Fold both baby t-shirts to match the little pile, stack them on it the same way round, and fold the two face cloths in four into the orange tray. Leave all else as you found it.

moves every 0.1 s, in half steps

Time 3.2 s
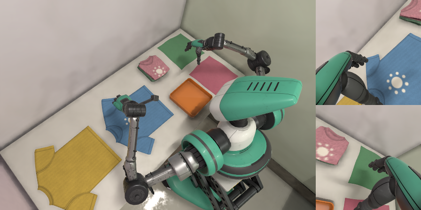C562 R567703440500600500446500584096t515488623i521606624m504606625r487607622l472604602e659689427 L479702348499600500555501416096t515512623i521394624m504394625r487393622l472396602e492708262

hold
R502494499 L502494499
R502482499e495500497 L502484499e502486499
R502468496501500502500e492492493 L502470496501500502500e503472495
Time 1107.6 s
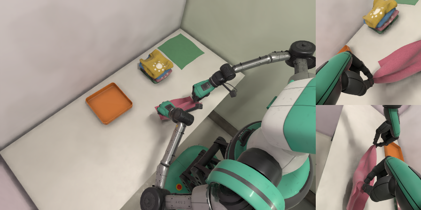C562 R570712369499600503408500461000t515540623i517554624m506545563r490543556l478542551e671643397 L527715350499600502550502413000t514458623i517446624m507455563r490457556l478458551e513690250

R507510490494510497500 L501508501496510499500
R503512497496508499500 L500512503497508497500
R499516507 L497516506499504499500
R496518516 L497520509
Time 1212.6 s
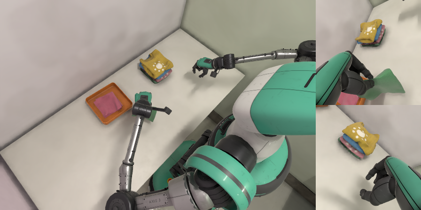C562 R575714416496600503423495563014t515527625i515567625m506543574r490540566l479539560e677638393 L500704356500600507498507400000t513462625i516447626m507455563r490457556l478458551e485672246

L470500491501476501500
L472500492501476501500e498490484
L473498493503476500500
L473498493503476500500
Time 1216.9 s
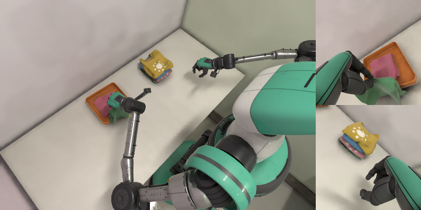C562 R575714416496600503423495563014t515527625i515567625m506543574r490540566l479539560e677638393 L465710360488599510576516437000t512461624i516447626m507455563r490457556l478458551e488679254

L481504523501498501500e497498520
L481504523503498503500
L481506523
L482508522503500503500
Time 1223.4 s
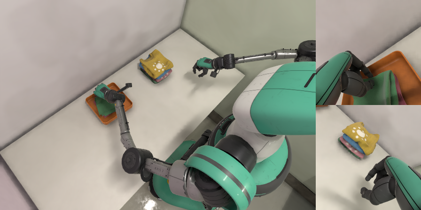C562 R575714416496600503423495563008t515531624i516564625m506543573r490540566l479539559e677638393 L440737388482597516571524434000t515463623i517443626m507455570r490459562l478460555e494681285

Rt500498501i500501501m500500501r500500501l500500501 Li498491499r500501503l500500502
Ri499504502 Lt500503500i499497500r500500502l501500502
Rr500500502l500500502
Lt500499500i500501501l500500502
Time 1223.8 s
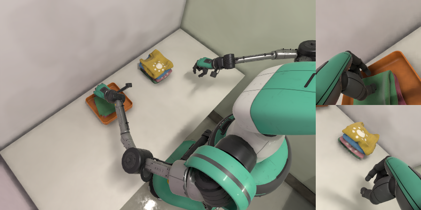C562 R575714416496600503423495563010t515529625i515564626m506543574r490540566l478539560e677638393 L440737388482597516571524434011t515471624i515434625m507457574r490460566l479461558e494681285

Ll500500502
Li500501500
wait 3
R500500500500498500500 L500492500
R497500500500496500500 L501482499
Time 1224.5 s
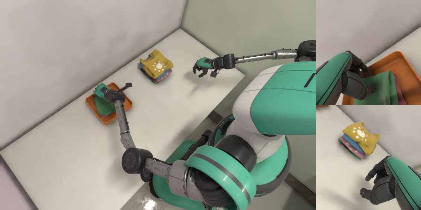C562 R575714416496600503422495563010t515529625i515564626m506543574r490540566l478539560e677638393 L440736388482597516571524434010t515471624i515435625m507457574r490460566l478461560e494681284

R494500497500494500500 L501470499
R489500495500492500500 L501462496
R484500493500488500500 L500456494
R479498490500482500500 L503454491
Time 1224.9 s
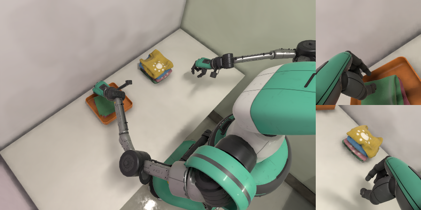C562 R573714415496600503418495557010t515529625i515564626m506543574r490540566l478539560e676638394 L441728387482597516571524434010t515471624i515435625m507457574r490460566l478461560e492680282

R473496488501478499500 L505454483500502497500
R464496485503476500500 L505456472
R459496482501474499500 L504458459497502497500
R454496478501474499500 L505460452
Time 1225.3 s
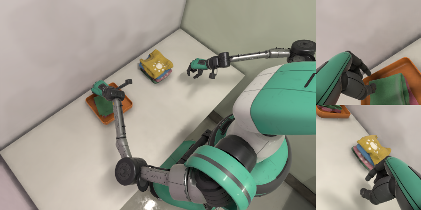C562 R565714411497600503409496542010t515529625i515564626m506543574r490540566l478539560e672641397 L442719381484597516571523433010t515471624i515435625m507457574r490460566l478461560e489679275

R452494478503474497500 L505462449497502497500
R452496478503474497500 L505470446
R453496480501474499500 L503474448497504497500
R454498481501476499500 L503480448497504497500e486482448
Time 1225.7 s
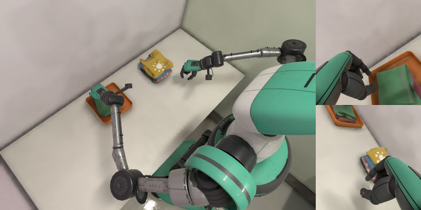C562 R556713407498600504403497524010t515529625i515564626m506543574r490540566l478539560e665646402 L443713370485598515570521432010t515471624i515435625m507457574r490460566l478461560e486677264

R453498480503478500500 L505482449496504496500e486480451
R452498481503478500500 L505484446496502496500e489480451
R452500481504478499500 L503486445496502496500
R452498481504478499500 L502484443496502496500
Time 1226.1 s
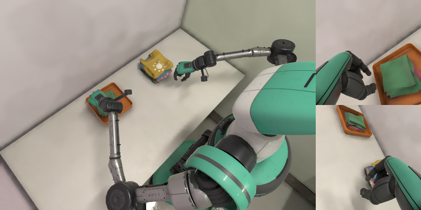C562 R546713403498600506400497509010t515529625i515564626m506543574r490540566l478539560e656650406 L445710359487598513569518430010t515471624i515435625m507457574r490460566l478461560e484673253

R452500481503478500500 L505488443496504493500
R450498482503480500500 L505488443
R450500482503480500500e449510515 L503490442496502496500
R449498481506478500500 L503492442496502496500
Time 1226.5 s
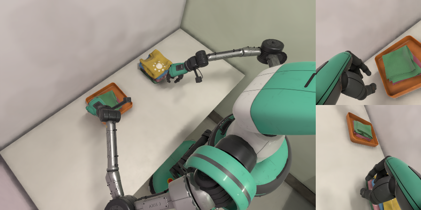C562 R536713399497600508400498494010t515529625i515564626m506543574r490540566l478539560e646653409 L446707347490599510568514428010t515471624i515435625m507457574r490460566l478461560e484668242

R449498484506478500500 L505494443496504496500
R449500484503478500500 L505496446496504496500
R449500484503480500500 L505496449496502496500
R447500482503480500500 L506500450496502496500
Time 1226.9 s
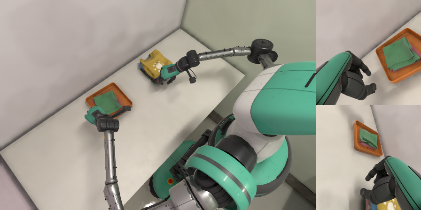C562 R526713395496599510402499478010t515529625i515564626m506543574r490540566l478539560e635656411 L447707336493599508567511427010t515471624i515435625m507457574r490460566l478461560e486662232

R447500482504480501500 L508500449496502496500
R449502484504480501500 L508498449
R449506484504480501500 L509498450497502497500
R447506485504478501500 L508500452497502497500
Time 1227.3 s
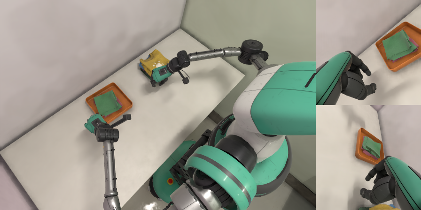C562 R515714391494599512407499464010t515529625i515564626m506543574r490540566l478539560e624658411 L450707326495600506566508425010t515471624i515435625m507457574r490460566l478461560e488654223

R446506484504478501500e442502497 L508500452497502497500
R446508487504480501500 L506500453497500497500
R449508487504482501500 L508500455497502497500
R452508487503482503500 L508500460497502497500
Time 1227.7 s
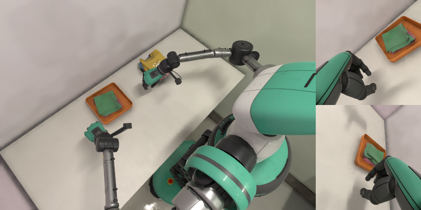C562 R504716388492599514413500451010t515529625i515564626m506543574r490540566l478539560e612659409 L451707317496600504565506425010t515471624i515435625m507457574r490460566l478461560e491644216

R459504488501484501500 L508500466497502497500
R469504492501488501500 L508498474
R479502496503492500500 L504500482
R490502499 L501500493499500499500
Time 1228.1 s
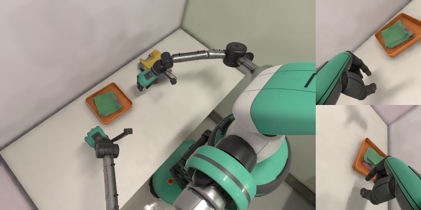C562 R498717387491598515417500444010t515529625i515564626m506543574r490540566l478539560e605660407 L453707312497600503565504424010t515471624i515435625m507457574r490460566l478461560e493638213

L501500499
hold
hold
R492500500
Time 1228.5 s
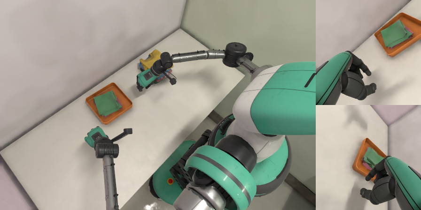C562 R498717387490598515417500444010t515529625i515564626m506543574r490540566l478539560e604660407 L453707312498600503565503424010t515471624i515435625m507457574r490460566l478461560e493638213

R483500500500498500500
R473500499501496501500
R467502499501496501500
R463504501501496501500
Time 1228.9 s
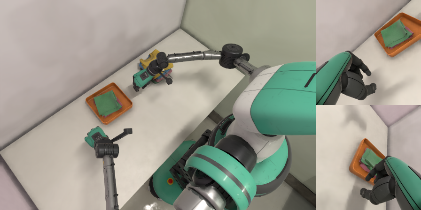C562 R492717386490598515418500442010t515529625i515564626m506543574r490540566l478539560e599661405 L453707312498600503565503424010t515471624i515435625m507457574r490460566l478461560e493638213

R462506502501494501500
R462510502503494503500
R465512499503494503500
R466514501501494501500
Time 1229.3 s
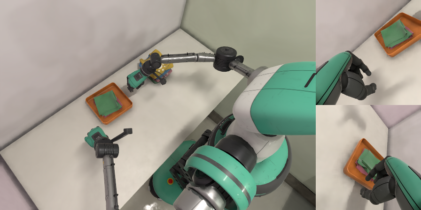C562 R484719386488598516421500439010t515529625i515564626m506543574r490540566l478539560e592662401 L453707312498600503565503424010t515471624i515435625m507457574r490460566l478461560e493638213

R467514499501494501500
R470516499501494501500
R473516499503494503500
R476520502
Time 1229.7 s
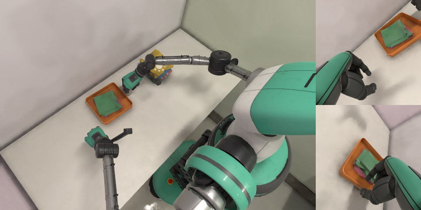C562 R478723386487598516424500435010t515529625i515564626m506543574r490540566l478539560e585663396 L453707312498600503565503424010t515471624i515435625m507457574r490460566l478461560e493638213

R476524502501498501500
R480526500500498500500
R483526500
R487524502
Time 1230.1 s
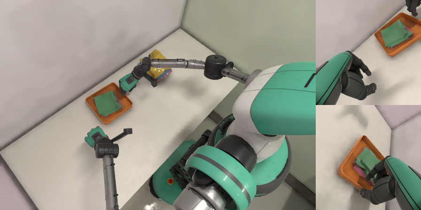C562 R474728386487598515424500435010t515529625i515564626m506543574r490540566l478539560e580665390 L453707312498600503565503424010t515471624i515435625m507457574r490460566l478461560e493638213

R492518500501498501500
R497510500
hold
hold
hold
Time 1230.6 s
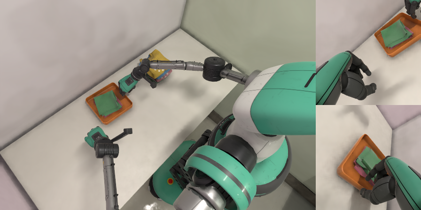C562 R473730386486598516425500434010t515529625i515564626m506543574r490540566l478539560e578666388 L453707312498600503565503424010t515471624i515435625m507457574r490460566l478461560e493638213

R500502500
R501508499
R501514499
R503516497
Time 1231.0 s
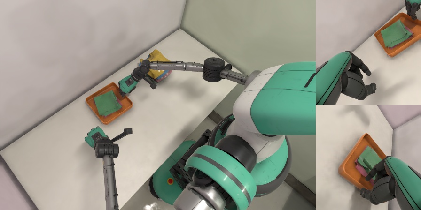C562 R473732386486598516425500434010t515529625i515564626m506543574r490540566l478539560e578667388 L453707312498600503565503424010t515471624i515435625m507457574r490460566l478461560e493638213

R503518497
R504520499
R504520499
R503518497
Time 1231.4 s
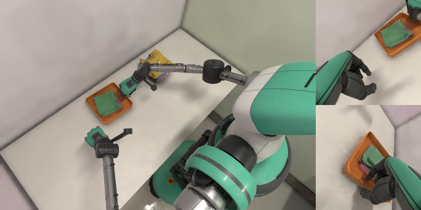C562 R474736386486598516425500434010t515529625i515564626m506543574r490540566l478539560e578669387 L453707312498600503565503424010t515471624i515435625m507457574r490460566l478461560e493638213

R501514499499500499500
R501510499
R501506499
hold
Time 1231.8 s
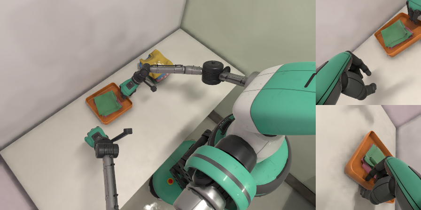C562 R474738385487598515425500434010t515529625i515564626m506543574r490540566l478539560e577669385 L453707312498600503565503424010t515471624i515435625m507457574r490460566l478461560e493638213

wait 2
Rt500507500i501494500
hold
Ri501494500
Rt500506500i501494500
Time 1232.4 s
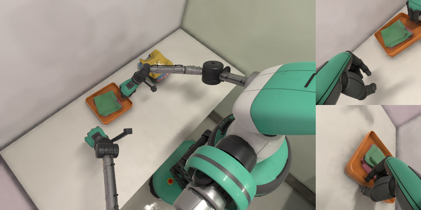C562 R474738385487598515425500434001t515535625i516559626m506543574r490540566l478539560e577669385 L453707312498600503565503424010t515471624i515435625m507457574r490460566l478461560e493638213

Rt500505500i500497500
Rt500505500i500499500
Rt500502499i500496499
Rt501510496i502487496m500500499r500500499l501500499
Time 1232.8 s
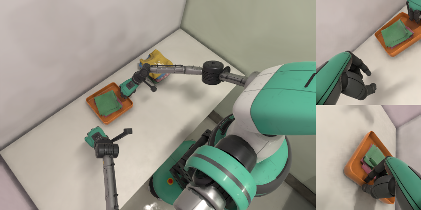C562 R474738385487598515425500434000t515540625i516556626m506543574r490540566l478539560e577669385 L453707312498600503565503424010t515471624i515435625m507457574r490460566l478461560e493638213

Rt502521491i504476490m500500497r500500497l501500497
Rt503531485i506469484
Rm500500497r500500497
Rm500500497r500500497l501500497
